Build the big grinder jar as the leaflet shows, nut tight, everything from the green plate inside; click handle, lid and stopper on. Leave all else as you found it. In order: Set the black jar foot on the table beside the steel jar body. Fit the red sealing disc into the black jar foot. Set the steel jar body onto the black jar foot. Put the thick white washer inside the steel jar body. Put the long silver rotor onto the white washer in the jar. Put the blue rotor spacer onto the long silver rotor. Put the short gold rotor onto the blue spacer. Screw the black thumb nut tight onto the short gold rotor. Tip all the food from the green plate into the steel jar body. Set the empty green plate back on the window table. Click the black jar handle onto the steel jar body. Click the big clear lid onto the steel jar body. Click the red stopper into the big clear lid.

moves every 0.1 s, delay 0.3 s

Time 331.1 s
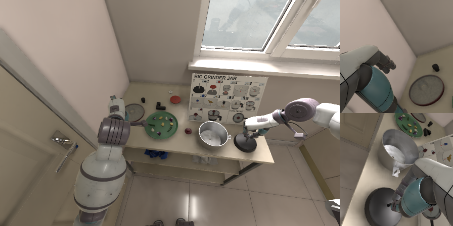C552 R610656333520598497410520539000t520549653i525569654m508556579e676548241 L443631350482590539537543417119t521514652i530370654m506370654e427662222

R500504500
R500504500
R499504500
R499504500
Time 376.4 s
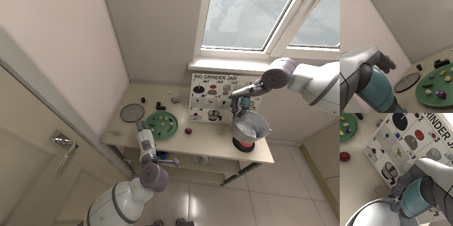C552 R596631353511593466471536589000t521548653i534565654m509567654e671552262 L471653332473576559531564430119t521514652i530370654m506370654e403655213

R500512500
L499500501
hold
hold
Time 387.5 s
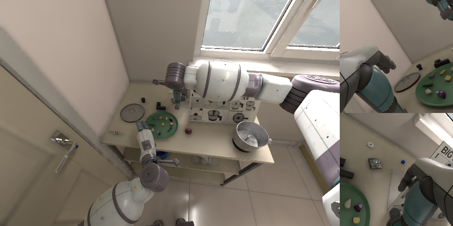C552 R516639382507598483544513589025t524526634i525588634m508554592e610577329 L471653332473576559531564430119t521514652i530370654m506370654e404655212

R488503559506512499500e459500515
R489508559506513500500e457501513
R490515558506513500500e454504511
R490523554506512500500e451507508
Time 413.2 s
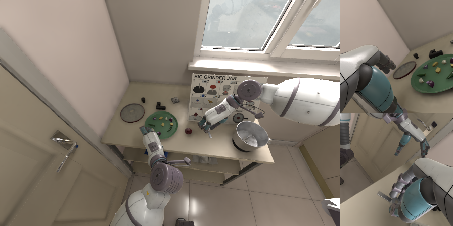C552 R560643338497600507402498479013t521541653i534574655m508576654e668559269 L479653323475587544543550425119t521514652i530370654m506370654e435662195

R564494496497516499500
R564495496497516500500
R554502497498513500500
R539515497498509500500
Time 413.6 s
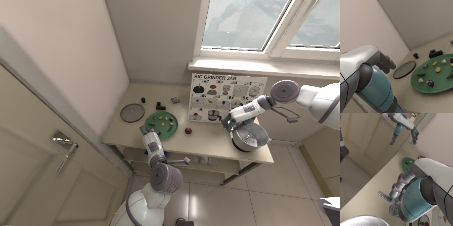C552 R588640336498600503400498503013t522541653i534573654m508576654e675550247 L479653323475587544543550425119t521514652i530370654m506370654e435662195

R522523499
R509524501500501499500
R501517501
R499508500 L500500500
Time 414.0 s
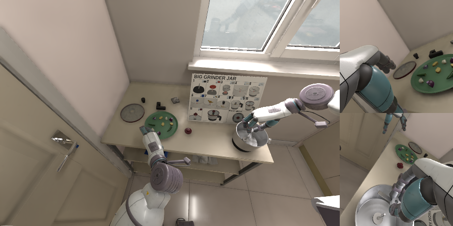C552 R609643335497600500402498520013t522541653i534573654m508576654e676546239 L479653323475586544543550425119t521514652i530370654m506370654e435662196

hold
Rt500514495i498493497
hold
hold
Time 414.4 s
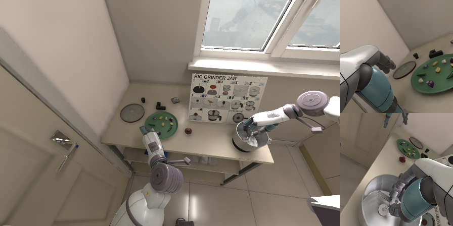C552 R610649335498600500402498520013t522541653i534573654m508576654e676547240 L479653323475587544543550425119t521514652i530370654m506370654e436662195

Rt499512496i499495498m501493497
R500499500t499509498i499496499m501494498
hold
hold
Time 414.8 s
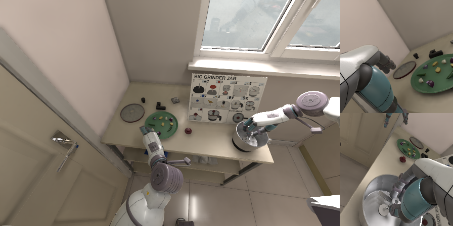C552 R610649335498600500402498520013t521541653i533573654m508576654e676547240 L479653323475587544543550425119t521514652i530370654m506370654e435662195

hold
hold
R501502499
R501503498500500499500
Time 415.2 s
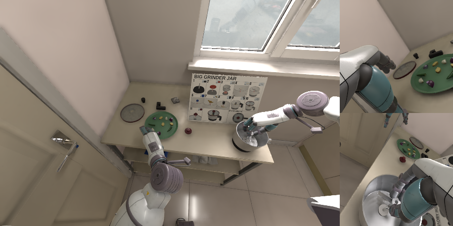C552 R610649335498600500402498520014t521540653i533573654m509576655e676547240 L479653323475586544543550425119t521514652i530370654m506370654e436662195

R500504498
R500504500
R499504501
R499504502
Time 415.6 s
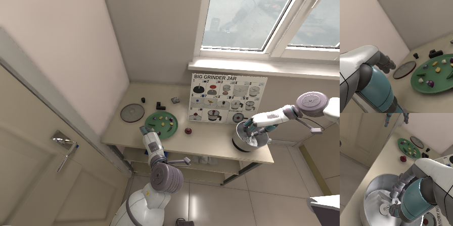C552 R611650335499600500402499520014t521540653i533573654m509576655e676547240 L479653323475586544543550425119t521514652i530370654m506370654e435662195

R499504501
R500504500
R500503500t501512496
Rt501511497
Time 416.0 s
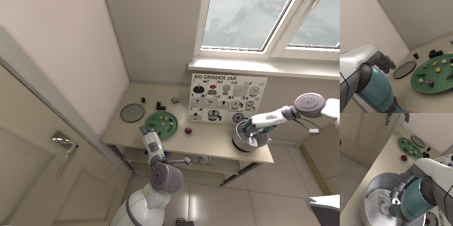C552 R610652335499600500402499520014t521540653i533573654m509576655e676548241 L479653323475586544543550425119t521514652i530370654m506370654e435662195

hold
Rt500512497i499495498m500493497
R500501501t500510497i499496498m500494497
R500506500
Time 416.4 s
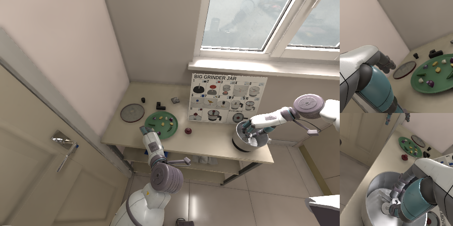C552 R610653335499600500402499520014t521540653i533573654m509576655e676548241 L479653323475586544543550425119t521514652i530370654m506370654e435662195

R500512500i499496499
R500516500
R500517500
R500515501
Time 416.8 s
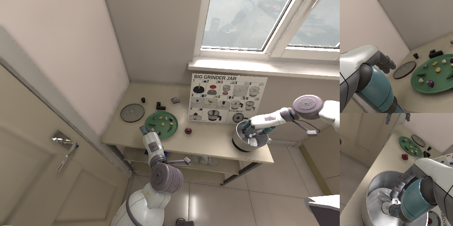C552 R610655335499600500402499520014t522540653i533573654m509575654e676549242 L479653323475586544543550425119t521514652i530370654m506370654e436662195

R500511501
R500506500t499512497
Rt499513496i499495498
Rt499511497
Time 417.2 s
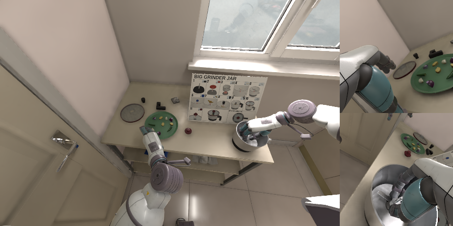C552 R610662335499600500402499520014t522540653i533573654m509575654e675551245 L479653323475586544543550425119t521514652i530370654m506370654e435662195

Ri499496499
Rt499507498i499497499m500496499
Rt500502500i500499500m500499500
Rt500499500i500500499m500501500
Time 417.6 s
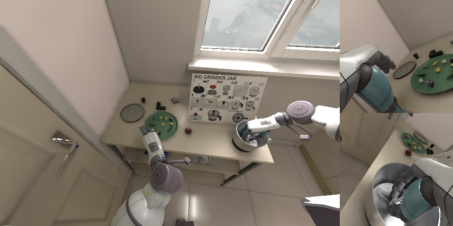C552 R610662335499600500402499520014t522540653i533573654m509575654e675551245 L479653323475586544543550425119t521514652i530370654m506370654e436662195

Ri500501500
hold
Rt500499499i500502500m500501499
Rt500497500i500504500m500504500
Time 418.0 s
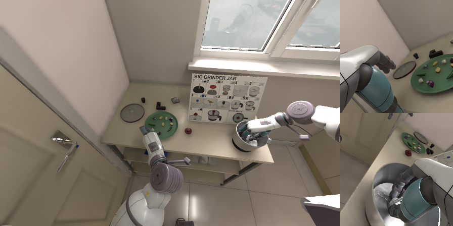C552 R610662335499600500402499520016t522538653i534574654m509577654e675551245 L479653323475587544543550425119t521514652i530370654m506370654e436662195

Rt500493500i500510500m500508500
hold
Rm500504500
hold
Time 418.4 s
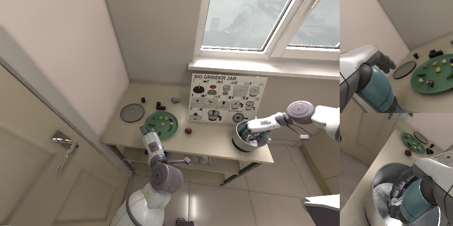C552 R610662335499600500402499520024t522536653i534579654m509581654e675551245 L479653323475587544543550425119t521514652i530370654m506370654e436662195

hold
R500497500
R500485500
R500471500
R500460500
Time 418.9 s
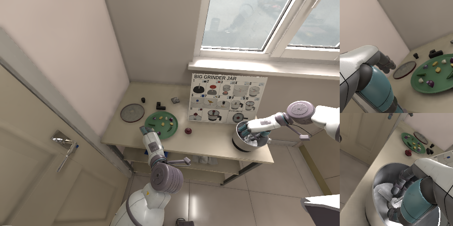C552 R610662335499600500402499520033t522531653i534584654m509585654e675551245 L479653323475587543543550425119t521514652i530370654m506370654e435662195

R499456500
R500461500500500500500
R500471500
R500485501
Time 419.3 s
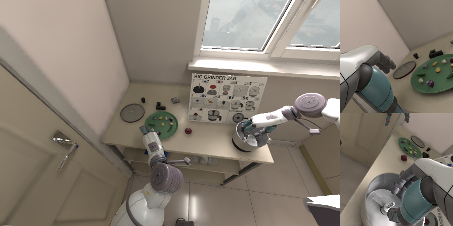C552 R610646335500600501402499520033t522531653i534584654m509585654e676546239 L479653323475586544543550425119t521514652i530370654m506370654e436662195

hold
hold
hold
B500500499
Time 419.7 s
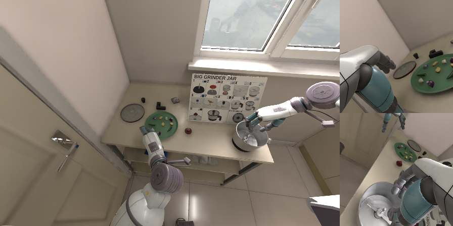C552 R610638335500600501402499520033t522531653i534584654m509585654e677544237 L479653323475587543543550425119t521514652i530370654m506370654e436662195

B502497491
B506491478
B509484464
B512479451
B514475441
